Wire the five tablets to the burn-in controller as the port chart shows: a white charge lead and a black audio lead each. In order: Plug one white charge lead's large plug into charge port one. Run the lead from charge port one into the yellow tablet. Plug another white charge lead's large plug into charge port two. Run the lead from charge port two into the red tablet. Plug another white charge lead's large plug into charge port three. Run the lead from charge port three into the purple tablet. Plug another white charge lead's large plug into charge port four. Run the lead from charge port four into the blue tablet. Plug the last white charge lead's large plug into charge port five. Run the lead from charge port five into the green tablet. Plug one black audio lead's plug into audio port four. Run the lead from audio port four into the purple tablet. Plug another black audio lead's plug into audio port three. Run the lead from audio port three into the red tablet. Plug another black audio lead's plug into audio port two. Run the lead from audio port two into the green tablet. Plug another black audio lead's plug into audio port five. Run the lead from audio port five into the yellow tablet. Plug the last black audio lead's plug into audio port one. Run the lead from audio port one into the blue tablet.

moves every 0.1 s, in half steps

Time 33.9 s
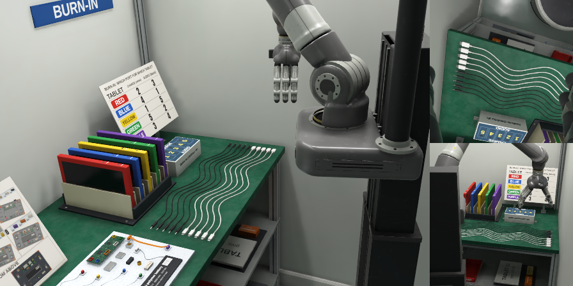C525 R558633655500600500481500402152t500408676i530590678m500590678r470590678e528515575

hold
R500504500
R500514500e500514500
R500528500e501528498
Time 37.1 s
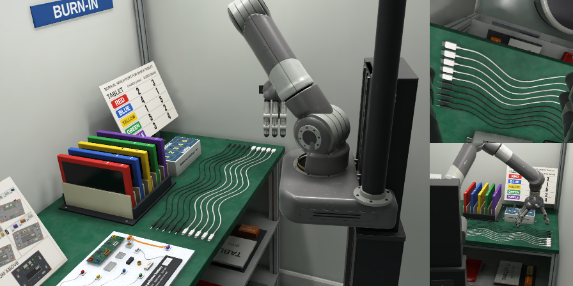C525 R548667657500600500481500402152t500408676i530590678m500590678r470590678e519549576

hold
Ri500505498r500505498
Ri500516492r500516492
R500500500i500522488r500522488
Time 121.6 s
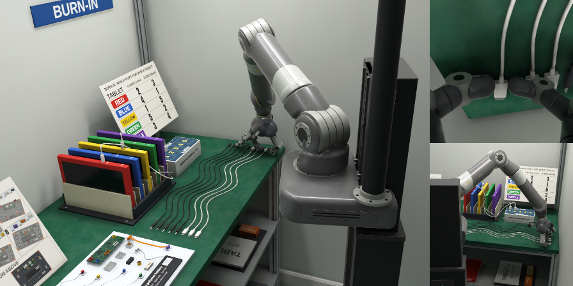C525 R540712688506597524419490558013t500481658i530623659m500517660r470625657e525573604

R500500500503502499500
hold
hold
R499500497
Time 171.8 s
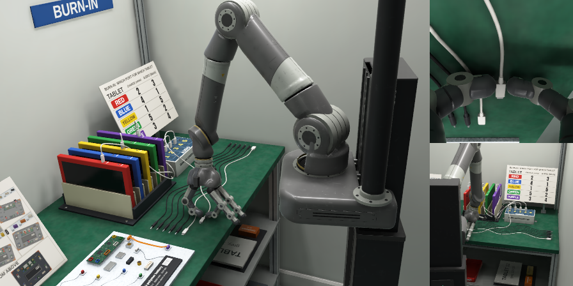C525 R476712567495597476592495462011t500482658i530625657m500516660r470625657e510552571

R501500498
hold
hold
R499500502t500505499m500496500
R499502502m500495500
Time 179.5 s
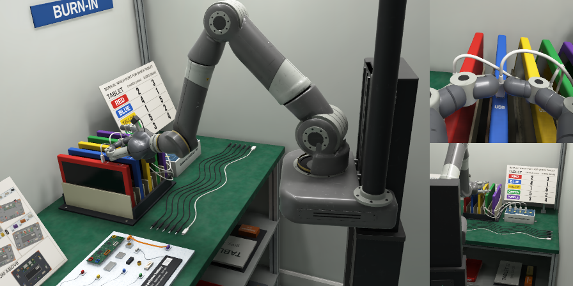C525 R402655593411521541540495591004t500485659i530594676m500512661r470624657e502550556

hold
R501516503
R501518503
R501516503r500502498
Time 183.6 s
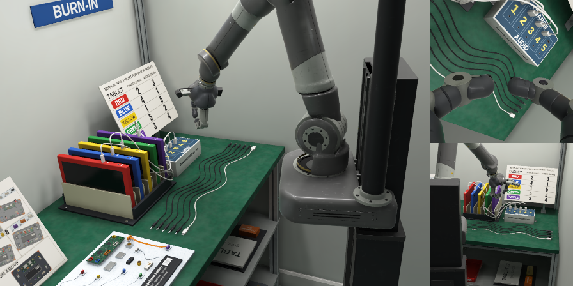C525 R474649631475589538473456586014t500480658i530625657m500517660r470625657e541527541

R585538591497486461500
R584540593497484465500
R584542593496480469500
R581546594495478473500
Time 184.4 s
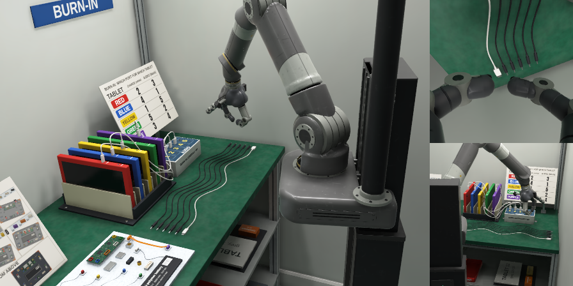C525 R511671673503596526430483570014t500480658i530625657m500517660r470625657e530543576

R572564591493468489500
R570574586494466494500
R560580578494466498500
R545576560495472502500
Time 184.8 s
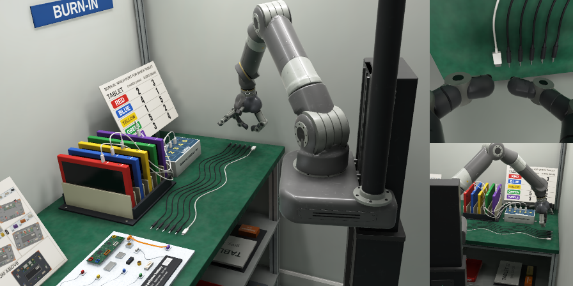C525 R525688691501598520414491551014t500480658i530625657m500517660r470625657e537558597

R527568539497478503500
R512554519499484504500
R504536508499490504500
R501516503501496503500
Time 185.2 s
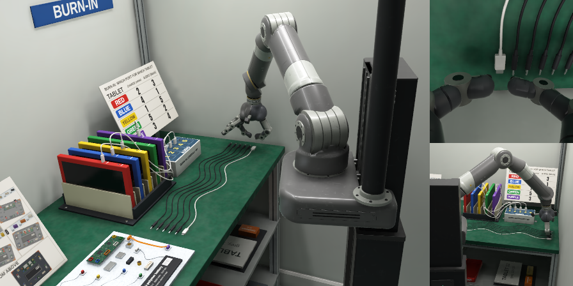C525 R528698695497598518409490541014t500480658i530625657m500517660r470625657e544568606

hold
hold
hold
R498522495
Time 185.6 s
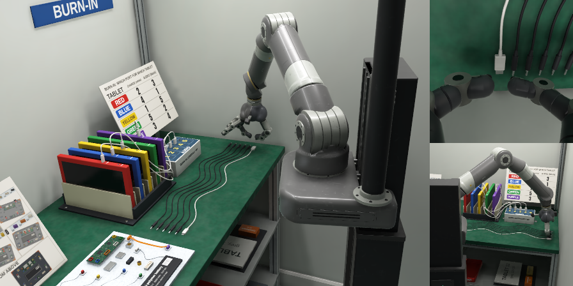C525 R528699695497598519410489541014t500480658i530625657m500517660r470625657e544568606

R496544488
R496552486
R497546490
R498536493
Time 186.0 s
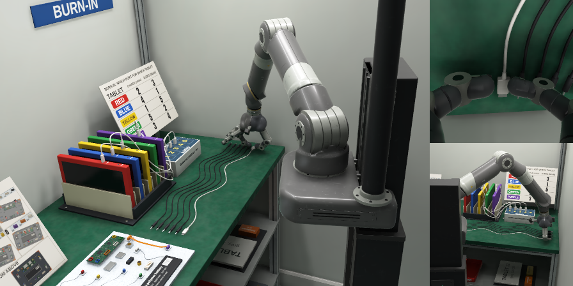C525 R528710692497598518410490541014t500480658i530625657m500517660r470625657e543573609

R497524497
R498512499
R503504499
R508500496
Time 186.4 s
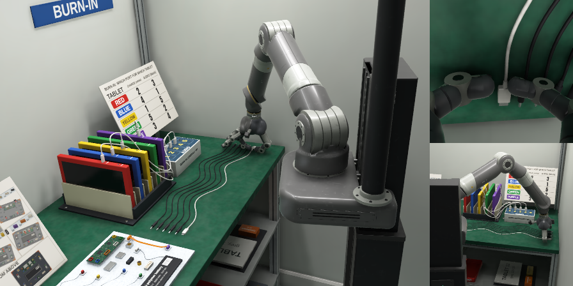C525 R528712692497598518410489541013t500480657i530625657m500517660r470625657e543575610

R513500494
R515500495
R512500496
R499500504503506499500
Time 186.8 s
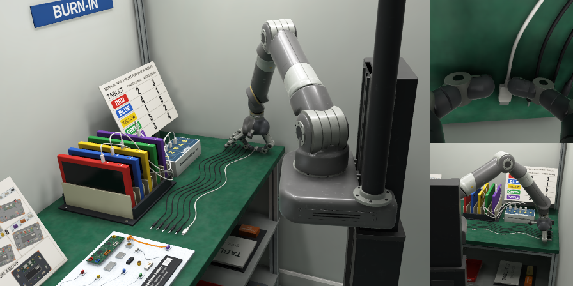C525 R530712691497598519410489542013t500480657i530625657m500517660r470625657e544574610

R487500512503512497500
R487500512506516496500
R495498507506520494500
R501496503508522494500
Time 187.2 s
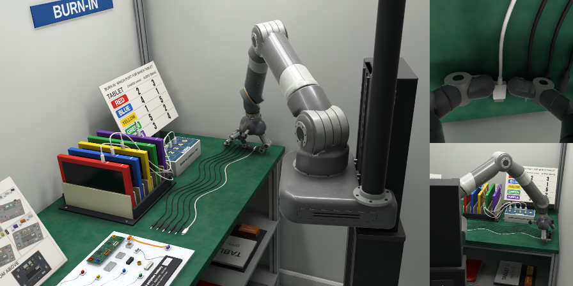C525 R529712693503597523416490553013t500480657i530625657m500517660r470625657e537575609

R499498502508520496500
R502498501503512497500
R502500501
hold
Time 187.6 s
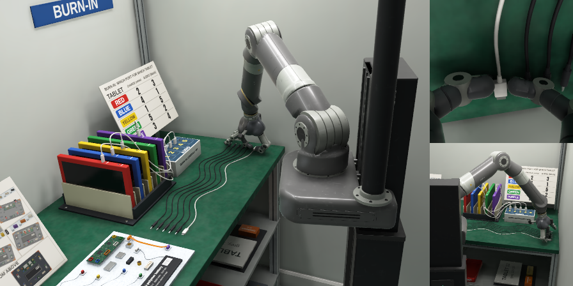C525 R529712693506597525420490560013t500480657i530625657m500517660r470625657e532575607

hold
R501498496500488500500
R502498494500480500500
R501498496502486501500
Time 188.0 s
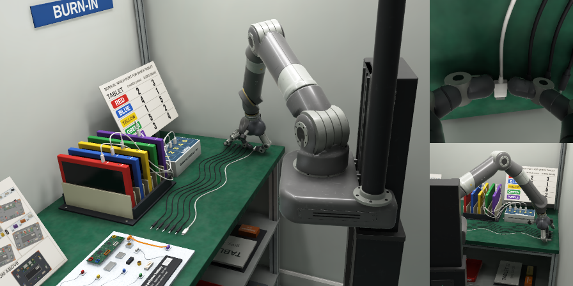C525 R529712693504597525415490552013t500480657i530625657m500517660r470625657e534574607

hold
hold
hold
R500502500t500504500m500496500
R500504500t500505500m500495500
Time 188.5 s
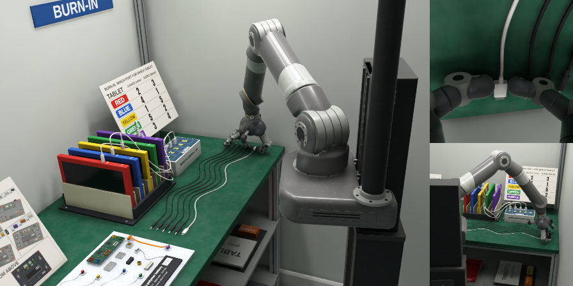C525 R529712693504597526415490551012t500481657i530625657m500516660r470625657e535573607

hold
Rt500499500m500499500
R500502500501500503500t500502499i500498502m500495497r500498502
R500498500502500505500t500504497i500493506m500490494r500493506
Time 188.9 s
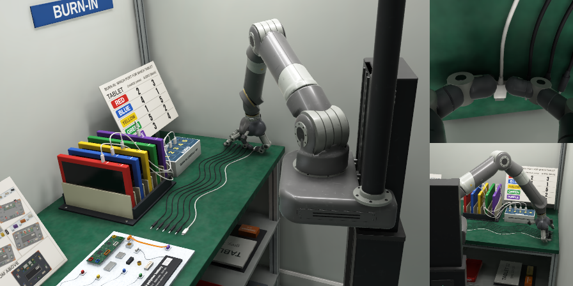C525 R529712693503596526415489551009t500482658i530625657m500515660r470625657e535573607

R501488498502500505500t500507496m500488493
R503476499502500505500i500492506r500493506
R502468501t500508495i500492506m500487493r500492506
R500468500i500492506r500492506
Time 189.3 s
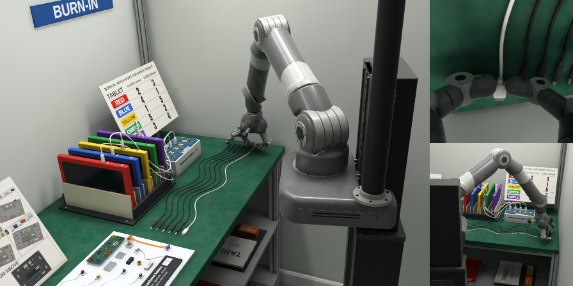C525 R529707693500596528415485551008t500482658i530616664m500514660r470617664e539570606

R500482500i500492505r500492506
R500494500i500492505r500492505
Ri500492505r500492505
Ri500492505
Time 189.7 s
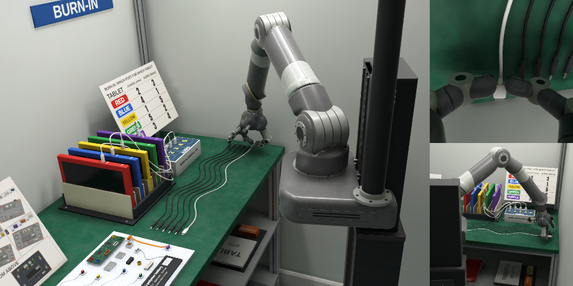C525 R529705693500596528415485551008t500482658i530606671m500514660r470606671e539568605

R500496500t500510495i500492504m500485492r500494503
R501474498504502499500t500513492i500495502m500480488
R503448497506504500500t500514492i500496502m500479488r500496502
R506418494508506501500i500496502m500478487r500495502
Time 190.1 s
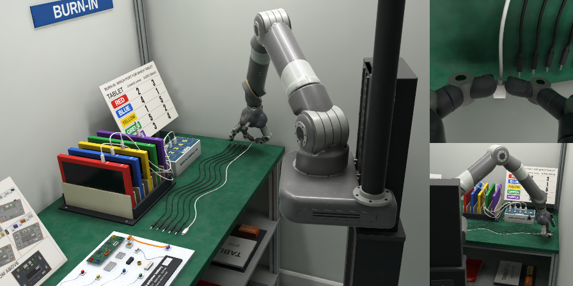C525 R529699693500595530416484552008t500482658i530598675m500514660r470601674e539564602

R515398493511508500500
R520384490515510499500
R522376485515512501500t500515491r500497501
R527374484516512502500
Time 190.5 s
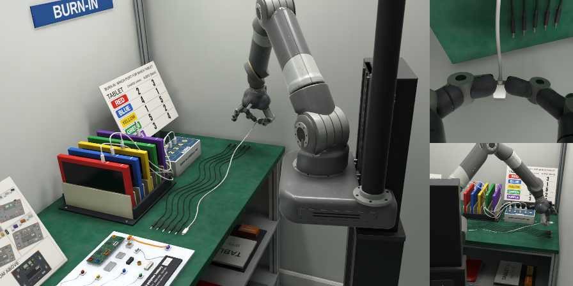C525 R533674690502591540420478556008t500482659i530595676m500514660r470596676e540548587

R529376483518512502500
R527376482520514505500
R526374480521516505500
R522376478523516508500
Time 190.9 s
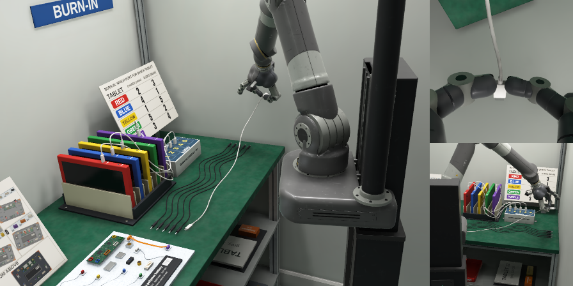C525 R540646686504584554427465559008t500483659i530595676m500514661r470595676e543534566

R517382481526516511500
R508406484523514512500
R496432486521510514500
R491442488520510515500
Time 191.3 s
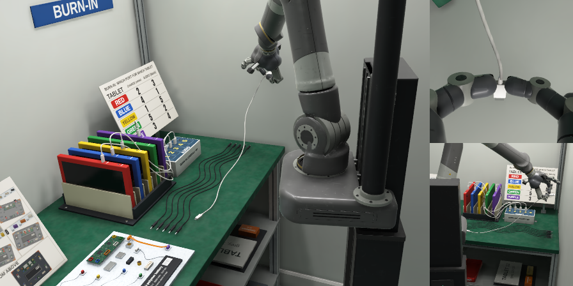C525 R541625683502573568438448558008t500483659i530595676m500514661r470595676e549527549

R486452491519508517500
R475474493516504516500
R467492497511502517500
R466498501511502517500
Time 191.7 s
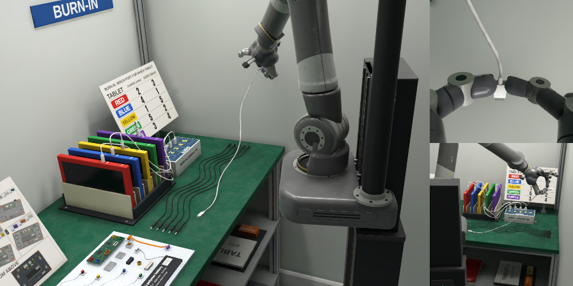C525 R536618681496565576448433554008t500483659i530595676m500514661r470595676e551526543

R468496500513502517500
R459500496512500521500
R435514498510496531500e474506508
R415530502510492539500e464510525
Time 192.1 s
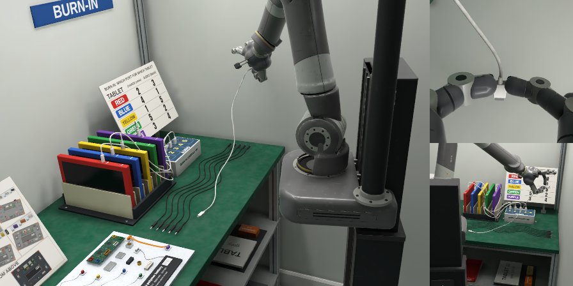C525 R526618681485556582461421547008t500483659i530595676m500514661r470595676e546526542

R410540502505488540500
R425540503499488538500
R428542505495486539500
R421550506490484541500
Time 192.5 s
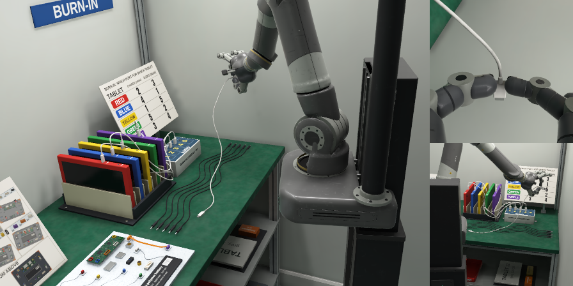C525 R507627682463548580482412544008t500483659i530595676m500514661r470595676e539530552

R414560510484484545500
R413564512477484547500
R419564512475484546500
R423566513471486547500
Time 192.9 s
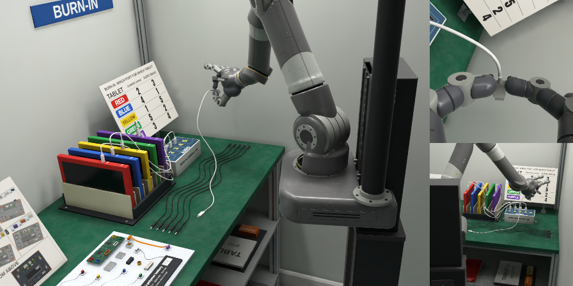C525 R490639684442543569503417555008t500483659i530595676m500514661r470595676e533539570

R425568514469488546500e485568597
R429570515467490546500e488574593
R431572516463494544500
R434572519461498544500
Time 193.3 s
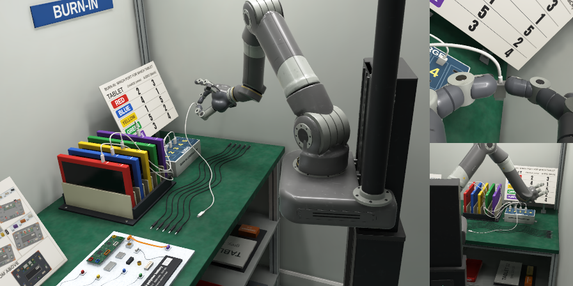C525 R470656687422534552526442577008t500483659i530595676m500514661r470595676e530554590

R436574518460500541500
R438578519458502540500
R442576520460504537500
R453568520467506529500
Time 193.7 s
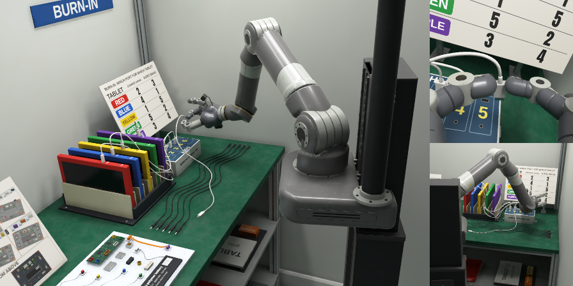C525 R456673690413525543539479590008t500483659i530595676m500514661r470595676e531574606

R462558517474506520500
R474544514482504515500
R485530512488504509500e493538514
R494514506
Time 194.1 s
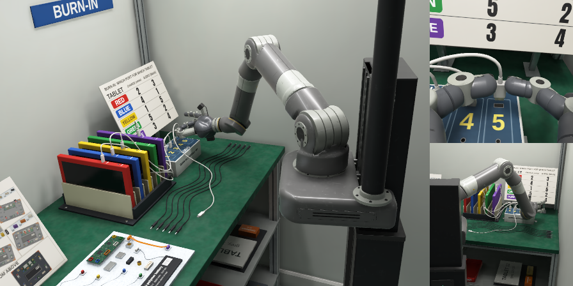C525 R450683693412521542543498590008t500483659i530595676m500514661r470595676e531587612

Rt500515490m500479488
hold
hold
hold
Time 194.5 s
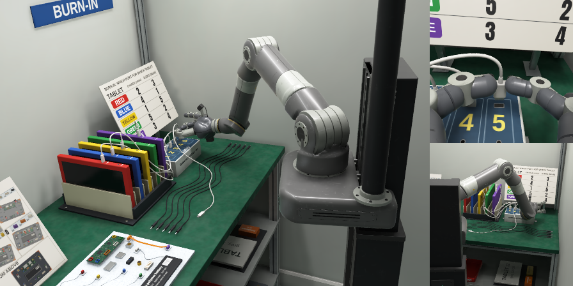C525 R449683693412521543543498590008t500483659i530595676m500514661r470595676e530587612

R502508501
R503516503498500499500
R503514503
R502506501
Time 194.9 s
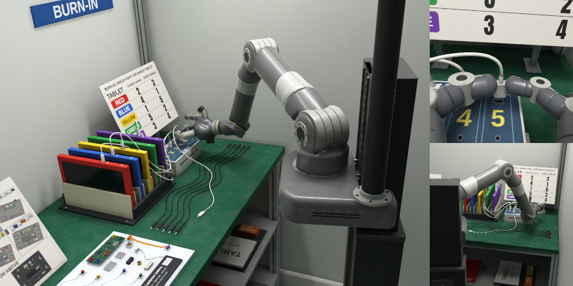C525 R450686694412521542543499590008t500483659i530595676m500514661r470595676e530589613

R498502499
R497504501
R498508499
R501508498499500497500
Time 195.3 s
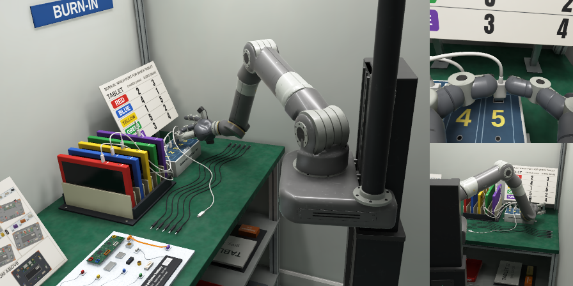C525 R449686694412521542543498590008t500483659i530595676m500514661r470595676e530590613

R500508500494500487500m500478486
R499506502488500479500
R502504501491502482500
Rt500515491m500476484
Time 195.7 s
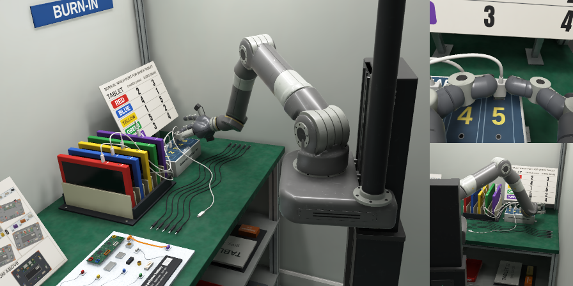C525 R449687694415533541543499590008t500483659i530595676m500514661r470595676e527585610

R502504501
R500504500500500500500
R500506500
R502510501
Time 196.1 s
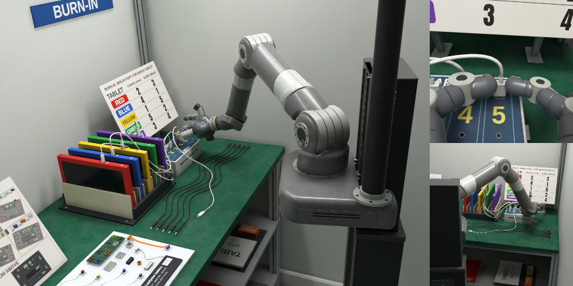C525 R449687694415533541543499590008t500483659i530595676m500514661r470595676e527584610

R502514501
R502518501
R502518501
R502520501
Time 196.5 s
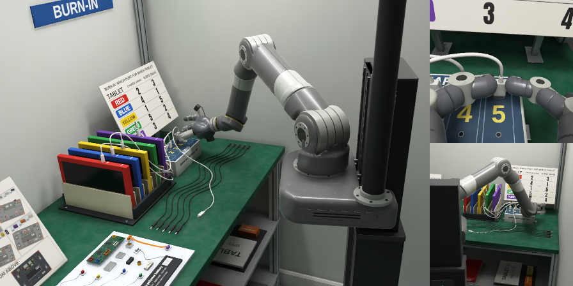C525 R449688694415533541543498590008t500483659i530595676m500514661r470595676e527585610

R502522501
R502522501
R502516501
hold
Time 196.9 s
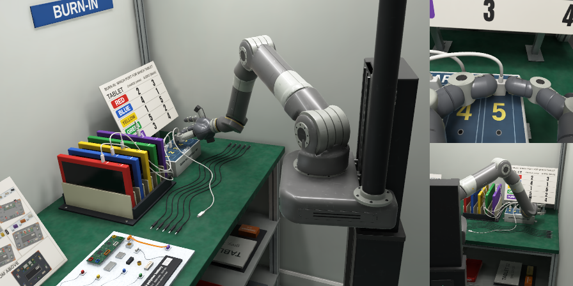C525 R449689693415533541543498590008t500483659i530595676m500514661r470595676e527586611

R502518501
R502516501
R502514501
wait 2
R502506501t500508496m500487493
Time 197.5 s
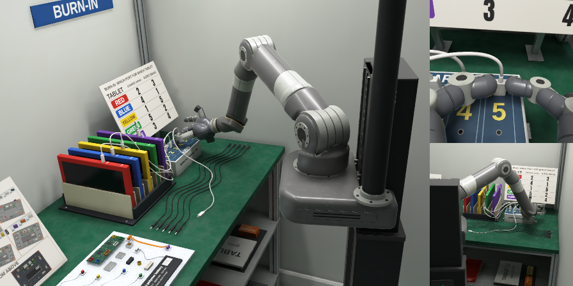C525 R449689693415533541543498590008t500483659i530595676m500514661r470595676e527586611

R502502501t500500499m500499500
R501500503t500498500m500501500
R501498503t500497500m500503500
R500496500t500496500m500505500
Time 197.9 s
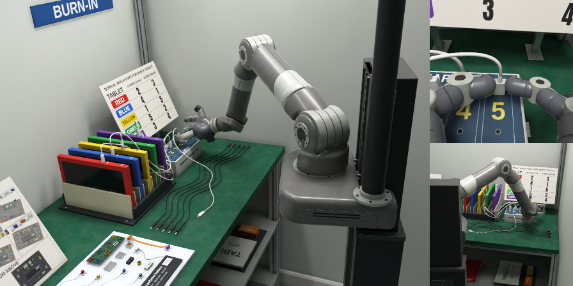C525 R450689694415533541543499590009t500482659i530595676m500514661r470595676e527586610

R501494498t500497500m500504500
R506490496t500499500i500511494r500511494
R511484493t500501499i500517491m500500499r500520489
R520472490i500523486m500499499r500518490
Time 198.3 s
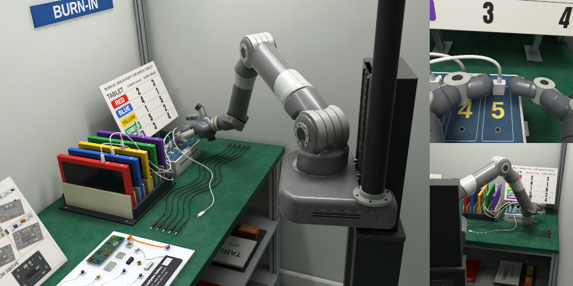C525 R451687693415533542544499590016t500479659i530603672m500518661r470603672e528583610

R528462486r500515490
R534458482497506497500i500511492r500512491
R535456474492514493500t500501500i500507494r500510492e500430458
R537454456483524488500i500505495r500507494e491408433
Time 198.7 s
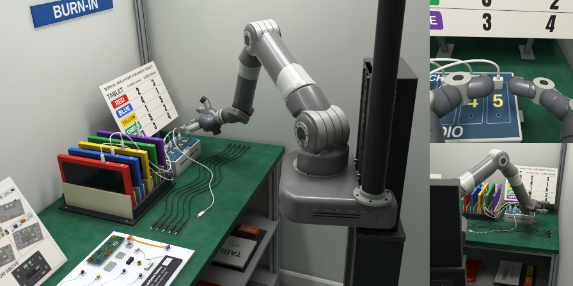C525 R458678689419536545548500588014t500480658i530620661m500518660r470621660e530571604

R541456436476532483500i500505496r500504497e491394412
R544466418471538479500
R539480406466542475500
R531492399462542474500i500504496
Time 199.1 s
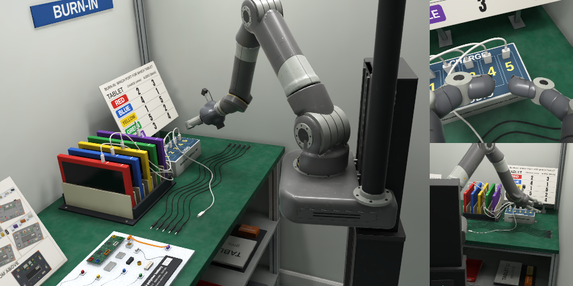C525 R468671672439557555571508570013t500481658i530622659m500517660r470625657e528549583

R526500395460542475500
R522508395457542477500
R516512393457540478500i500504496
R511516389458538481500i500503497
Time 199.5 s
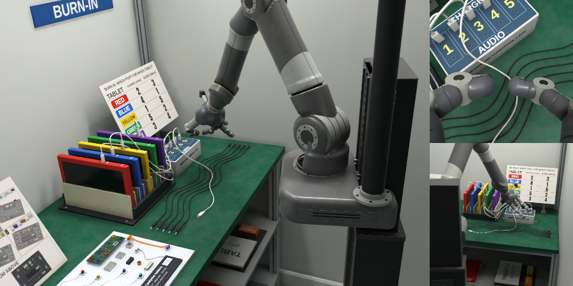C525 R474672649467581548591513540013t500481658i530622660m500517660r470625657e528538564

R507520388458538481500
R505522387457538483500e498494482
R503524389457538485500
R503526389458538487500i500503497
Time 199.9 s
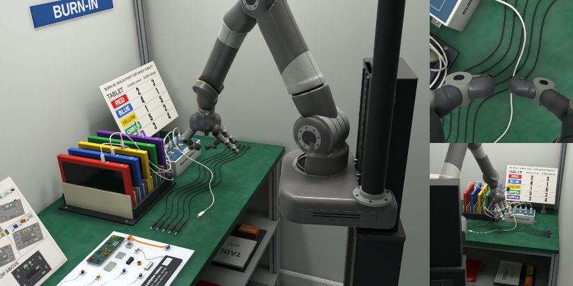C525 R476676627486594530599511513013t500481658i530621660m500517660r470625657e527536558

R496530384458538492500
R494534384460538494500
R493536385461538495500i500503497
R491540387465540498500e487514519
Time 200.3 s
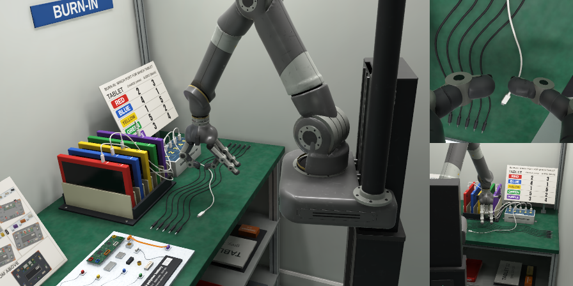C525 R476684598497600501597503477013t500481658i530620662m500517660r470625657e524537558

R488544388466540501500i500503497
R491544406471536503500i500503497
R493544430478530503500i500503497
R494540456484522503500i500503497
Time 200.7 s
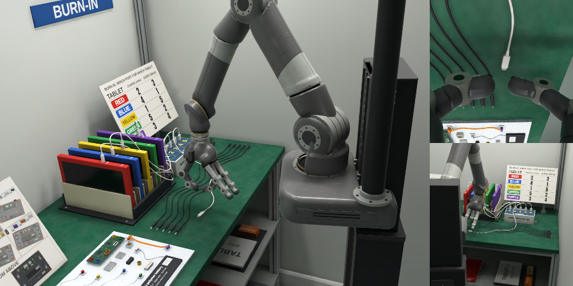C525 R474694577493598482587497451013t500481658i530617663m500517660r470625657e521541563

R495534477488516504500i500503497
R499520491i500504496
R499506497497502501500
Ri500506495
